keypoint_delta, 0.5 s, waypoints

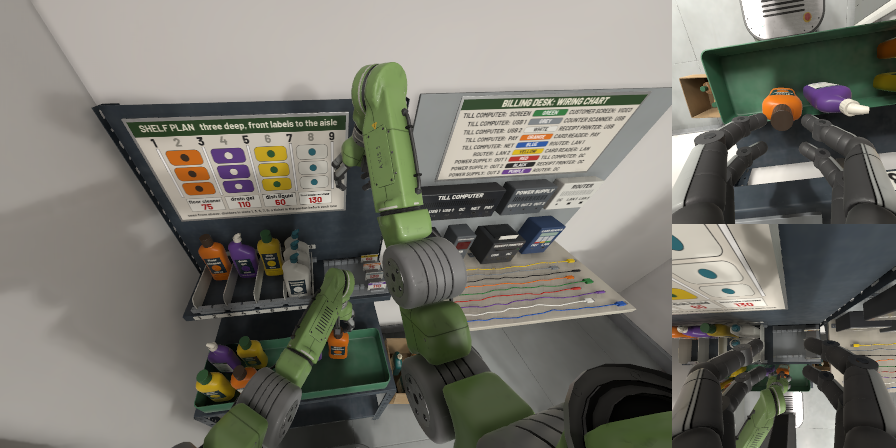R 48 309 537, -10 91 39, 99 6 11, 45, tips 18 -30 147, 18 30 146, -18 30 147, -18 -30 147. L 5 797 372, -1 100 -1, -100 -1 5, 38, tips 19 27 147, 18 -27 147, -18 -27 147, -18 27 147. Base. Camera 1695, 0 65 76, 100 0 0

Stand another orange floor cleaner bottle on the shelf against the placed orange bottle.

R499500500506500500497499499t500501499i500500500m500500500r500500500 L503520498497501502506500502t500500500i500500500m500500500r500500500 B500501500
